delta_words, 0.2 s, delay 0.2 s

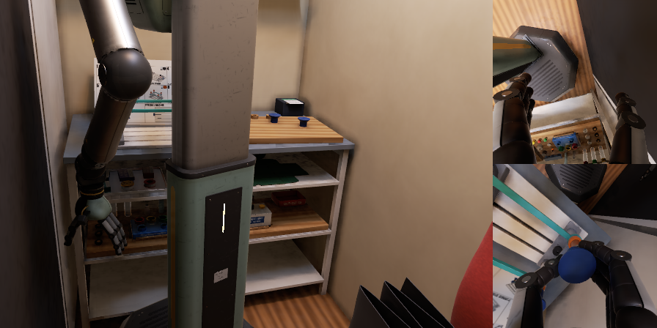R -440 273 1439, -4 99 -14, -46 -14 -88, 26, tips 0 -22 145, 23 15 146, 0 22 147, -23 16 146. L -381 631 983, -1 100 -2, -100 -1 5, 126, tips 0 76 145, 23 -74 147, 0 -74 147, -23 -74 147. Base. Camera 1301, 2 35 94, 100 -6 0

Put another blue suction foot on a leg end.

R left 7 down 9 near 5 tipaway 0 close 15t500505498i500499500m500491497r500499500 L right 1 away 1 B500500500
